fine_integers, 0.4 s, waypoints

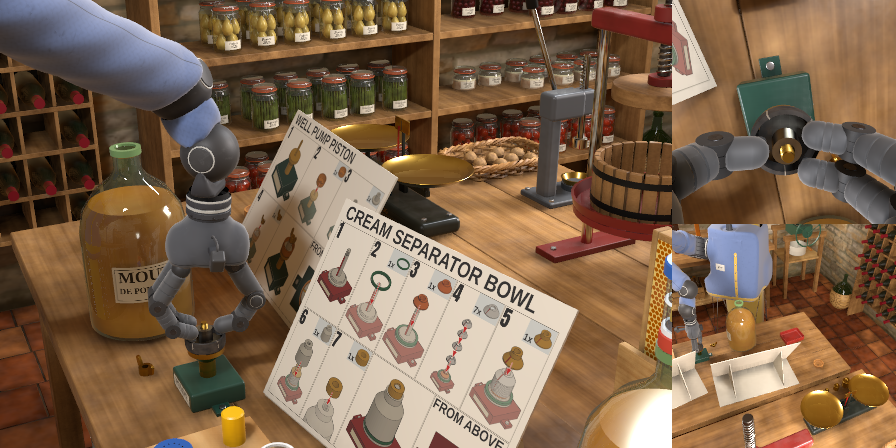R 701 1 97, -8 -3 -100, -92 -38 9, 22, tips 0 -23 158, 15 22 160, -15 22 160. Base. Camera 1079 -1099 729, -16 91 -38, 99 16 -2
70122,103,9665,25499,-17075,-826,2196,0,-2251,15812,1517,2218,16010,-1517,2172,16041,0,0,0

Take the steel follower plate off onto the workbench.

70020,52,9540,25493,-17020,-827,1134,0,-1838,15823,1517,1454,16007,-1517,1435,16037,-1,-2,2
